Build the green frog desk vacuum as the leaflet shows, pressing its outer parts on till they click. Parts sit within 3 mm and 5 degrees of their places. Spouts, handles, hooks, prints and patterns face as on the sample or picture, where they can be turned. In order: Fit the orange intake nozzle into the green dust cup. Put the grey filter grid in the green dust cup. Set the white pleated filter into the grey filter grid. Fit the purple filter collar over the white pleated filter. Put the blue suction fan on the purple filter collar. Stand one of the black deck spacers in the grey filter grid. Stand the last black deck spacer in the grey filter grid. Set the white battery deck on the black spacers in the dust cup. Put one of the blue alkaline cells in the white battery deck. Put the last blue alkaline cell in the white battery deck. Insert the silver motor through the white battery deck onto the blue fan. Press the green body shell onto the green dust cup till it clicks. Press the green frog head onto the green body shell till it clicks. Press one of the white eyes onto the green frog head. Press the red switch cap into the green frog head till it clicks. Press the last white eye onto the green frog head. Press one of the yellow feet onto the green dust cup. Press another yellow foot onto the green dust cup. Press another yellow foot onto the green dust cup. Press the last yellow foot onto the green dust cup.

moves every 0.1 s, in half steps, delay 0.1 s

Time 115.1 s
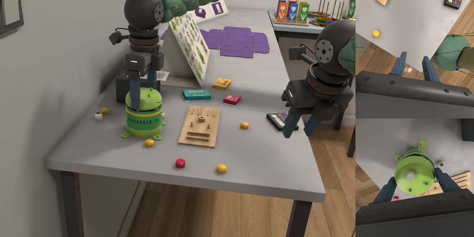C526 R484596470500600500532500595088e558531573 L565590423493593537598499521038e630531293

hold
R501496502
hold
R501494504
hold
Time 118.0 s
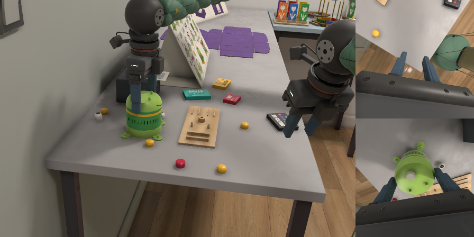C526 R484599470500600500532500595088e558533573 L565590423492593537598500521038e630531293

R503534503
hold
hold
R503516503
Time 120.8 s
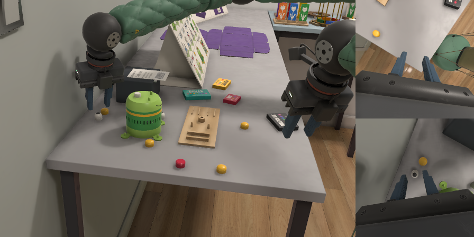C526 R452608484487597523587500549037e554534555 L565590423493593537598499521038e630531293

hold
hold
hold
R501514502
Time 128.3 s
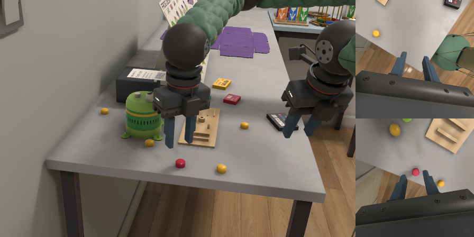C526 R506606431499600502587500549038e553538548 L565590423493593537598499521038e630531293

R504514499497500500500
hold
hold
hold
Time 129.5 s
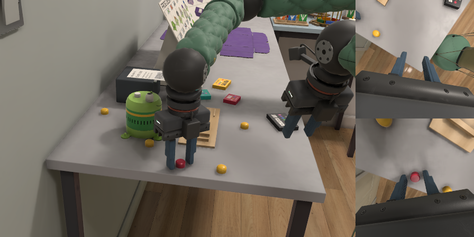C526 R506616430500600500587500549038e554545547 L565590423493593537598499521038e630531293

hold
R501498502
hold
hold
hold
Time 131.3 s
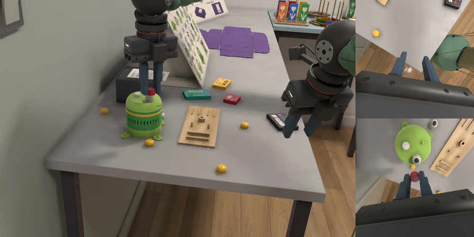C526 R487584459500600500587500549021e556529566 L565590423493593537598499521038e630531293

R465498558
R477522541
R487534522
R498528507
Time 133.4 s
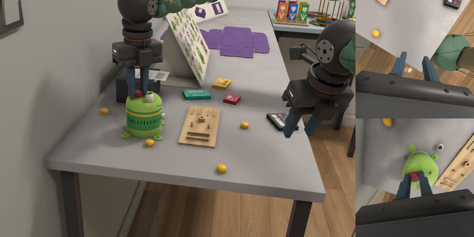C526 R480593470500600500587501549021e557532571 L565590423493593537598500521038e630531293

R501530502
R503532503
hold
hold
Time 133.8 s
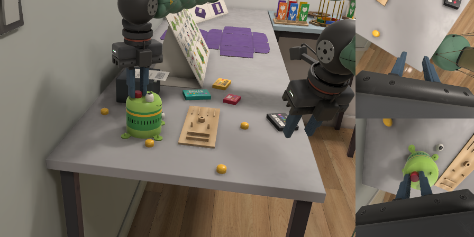C526 R480593470499600499587501549021e557533571 L565590423492593537598500521038e630531293

R503516503
R503502503500498500510
R503500503500498500505
R504500502500500500500
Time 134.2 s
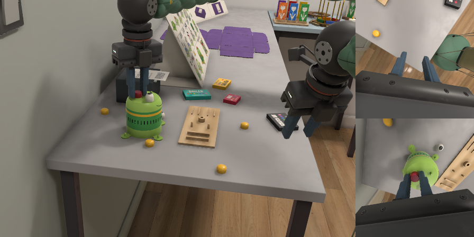C526 R479593470500600500587500550026e557533571 L564591423493593537598499521038e630531293

hold
R504490502
R503474503500502500500
R505458506500506500500
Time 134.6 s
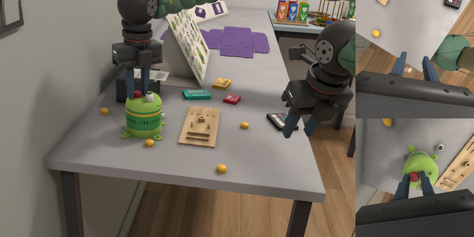C526 R480593470500600500587500549026e557533572 L565590423493593537598499521038e630531293

R517450520500516500500
R530454535500528500510e508482528
R541466552500536500500e514484548
R546486558500536500500
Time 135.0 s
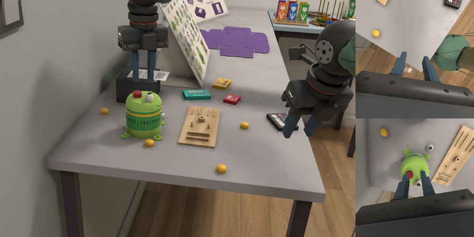C526 R485583477500600500595500532036e560526581 L565590423493593537598499521038e630531293

R542518553499536498500
R536544543499536498500
R526564531500536500500
R517568520500536500500
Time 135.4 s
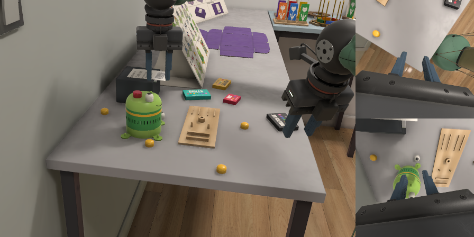C526 R492589486500600500600500508036e564529590 L565590423493593537598500521038e630531293

R512572511499534498500
R505568506500532500500
R504554505500524500500
R503532503500514500500
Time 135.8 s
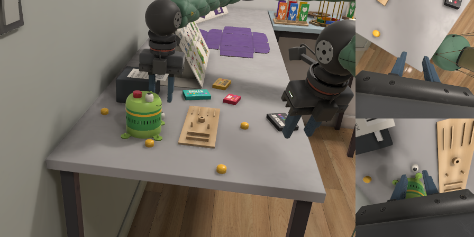C526 R494605488500600500599500483036e565537592 L565590423493593537598499521038e630531293

R503516503500508500500
hold
hold
R503514500
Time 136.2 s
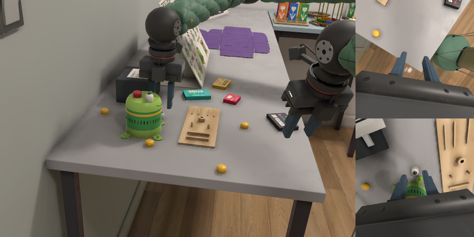C526 R494608488500600500598500478036e566540592 L565590423493593537598499521038e630531293

R503532500
R501538502
R501530502
R503516500
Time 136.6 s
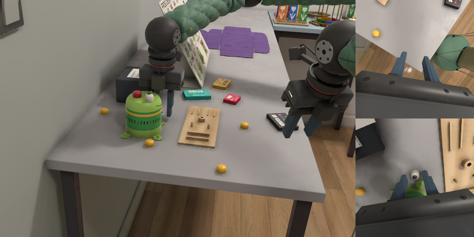C526 R494615488500600500598500478036e566542592 L565590423493593537598499521038e630531293

hold
hold
R503496503500500500464
R503498503
R501500502
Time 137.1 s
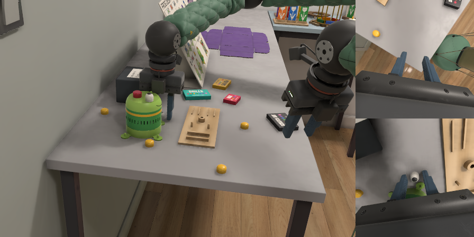C526 R494616488500600500598500478036e566544592 L565590423493593537598499521038e630531293

hold
hold
hold
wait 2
R501480502
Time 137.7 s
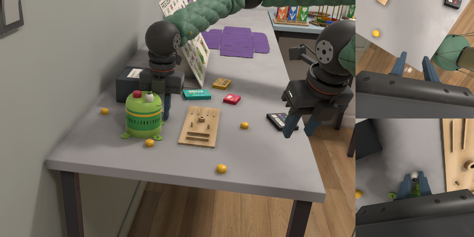C526 R494616488500600500598500478019e566544591 L565590423493593537598499521038e630531293

R501456502
R502428499
R502410496
R497398490
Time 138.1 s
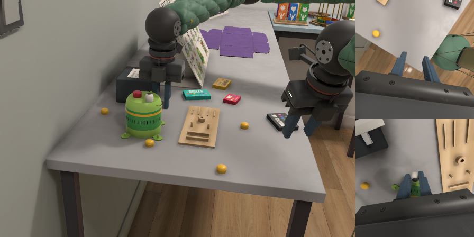C526 R494606487500600500598500478019e566540592 L565590423493593537598499521038e630531293

R492398481e484456469
R484416466e477460451
R478440453
R480478454
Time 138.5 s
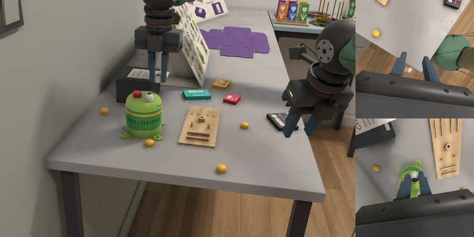C526 R491586481500600500598500478019e563529588 L565590423493593537598499521038e630531293

R483500465
R493522482
R500524497
R503514503
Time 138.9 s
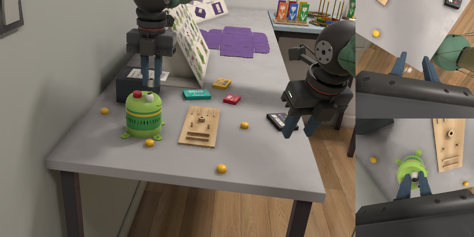C526 R488588475501600500598499478019e560529580 L565590423493593537598499521038e630531293

hold
hold
hold
hold
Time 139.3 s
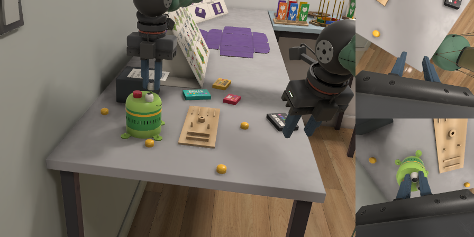C526 R488589475500600500598500478019e560530580 L565590423493593537598499521038e630531293

R501498502
R501500502
hold
hold
R504496502
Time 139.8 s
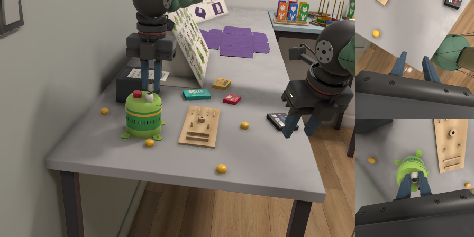C526 R488590475500600500598500478019e560531579 L565590423493593537598499521038e630531293

hold
Re494494484
Re494464484 Le493500504
Re496444485
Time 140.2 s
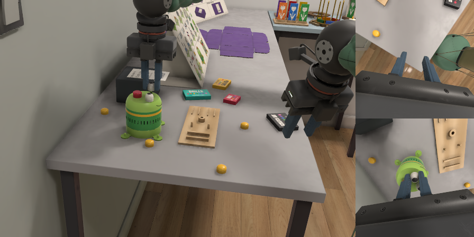C526 R488590474501600500598499478019e560530579 L565590423493593537598499521038e630531293

Re496444480 Le494512502
Re496438477
Re498448476
Re498436470
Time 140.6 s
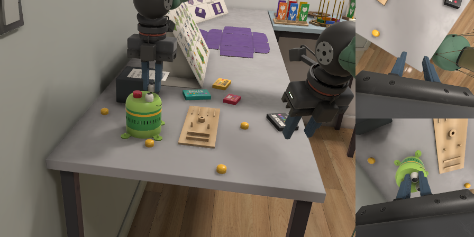C526 R488590474500600500598500478019e560516578 L565590423493593537598499521038e630531293

Re498444467
Re499448464
R503496500e499450462
Re499456462
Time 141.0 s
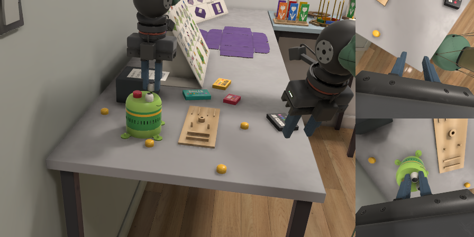C526 R488590475500600500598500478019e561500574 L565590423493593537598499521038e630531293

R501496502e497476469
Re495498478
hold
hold
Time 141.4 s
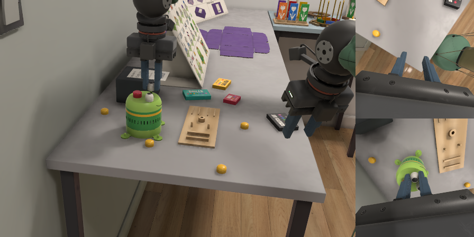C526 R488590475500600500598500478019e562492570 L565590423493593537598499521038e630531293

hold
R503500503
R503502503
R503504503
R501504502
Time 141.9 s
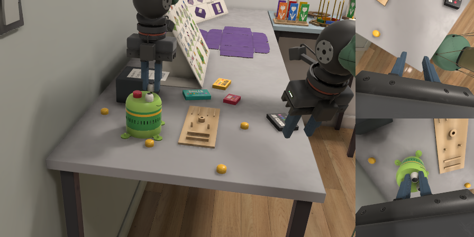C526 R488591475500600500598500478019e562492570 L565590423493593537598499521038e630531293

R501504502
R501504502
R503504503
R503504503
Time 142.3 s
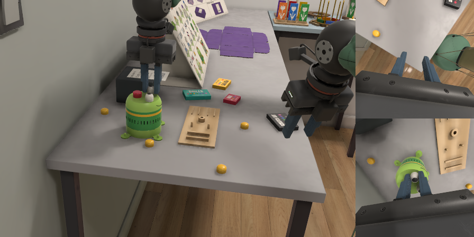C526 R488592475500600500598500478019e561493570 L565590423493593537598499521038e630531293

R503508503
R503510500
R503516500
R503522500
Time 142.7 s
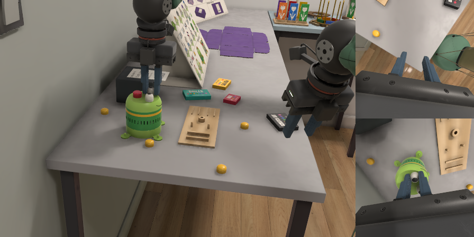C526 R488593475500600500598500478019e561494570 L565590423493593537598500521038e630531293

R503528503
R503532503
R503534503
hold
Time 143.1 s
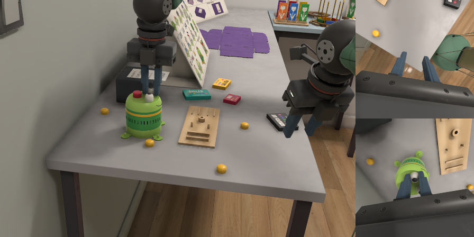C526 R488593475500600500598500478019e561495569 L565590423492593537598500521038e630531293

hold
hold
R504514502
R504500502500498500510
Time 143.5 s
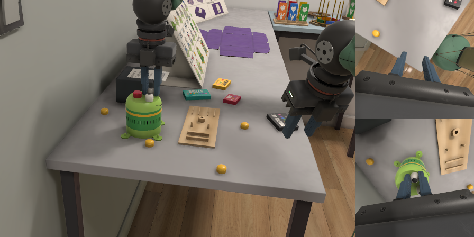C526 R488594475500600500598500478019e561495569 L565590423493593537598499521038e629531293

R504498502500498500505
R504496502
hold
hold
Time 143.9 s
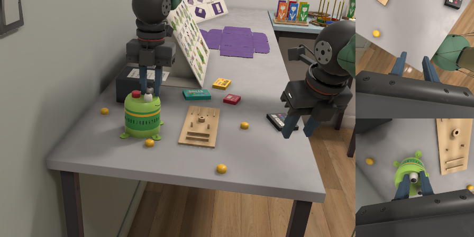C526 R488594475500600500598500479024e561494570 L564590423493593537598499521038e630531293

hold
R501494502
R501480502
R498464504
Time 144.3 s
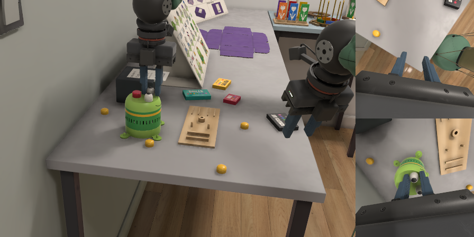C526 R488593475500600500598500479024e561494570 L565590423493593537598499521038e630531293

R485460513506494500500
R465466524512488498514
R440484535517482499500e482516445
R421504543520478499500e476526428
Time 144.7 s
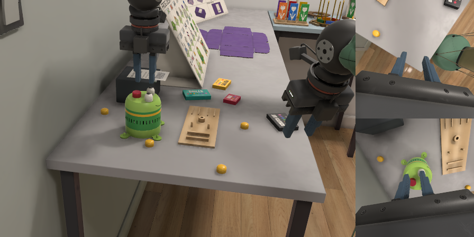C526 R482586478501600505599500485024e561492568 L565590423493593537598500521038e630531293

R412518548523476499500e473542421
R414528547523474499500
R427546541523474502500
R440562538522476505500
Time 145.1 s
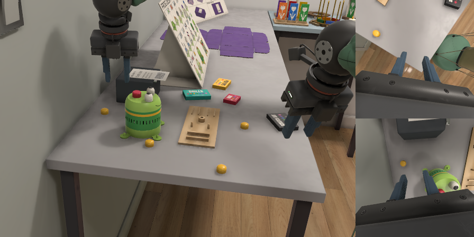C526 R463591487500598522600499503038e557497556 L565590423493593537598499521038e630531293

R459568526519478504500
R477562517517482504500e483570449
R492548509513488502500e490568469
R500534506507492502500e492556478
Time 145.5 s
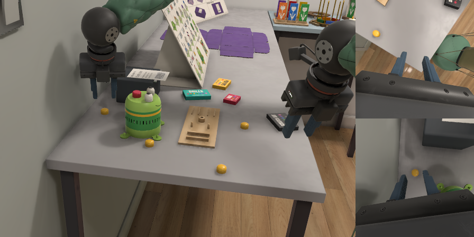C526 R455605492494594534598500518038e554507547 L565590423493593537598499521038e630531293

R501516504e493540480
hold
hold
hold
hold
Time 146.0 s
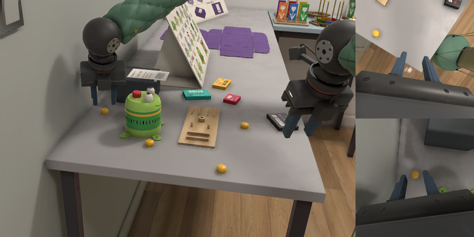C526 R455609492493593536598500520038e554512547 L565590423493593537598499521038e630531293

R500512503
R501528504
R503532503501500502500
R503526503
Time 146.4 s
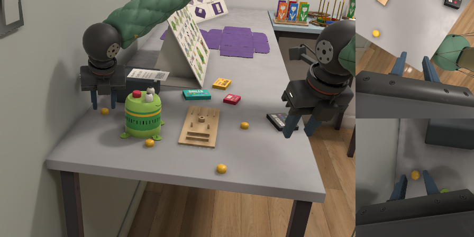C526 R455614492492593536598500520038e553515546 L565590423493593537598499521038e630531293

R503512503
R503502503
hold
R501498502500500500462
hold
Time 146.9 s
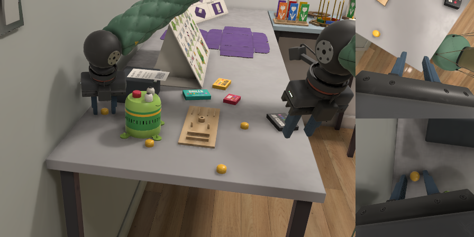C526 R455616493492593537598500520038e553516545 L565590423493593537598499521038e630531293

hold
hold
hold
hold
R504480499
